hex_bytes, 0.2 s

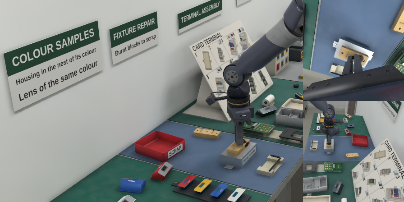R 225 726 1430, 1 100 0, -10 0 100, 8. Base. Camera 792, -3 37 93, 100 7 0

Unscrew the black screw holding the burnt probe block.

80180080080D7EB2C6FF7800800800
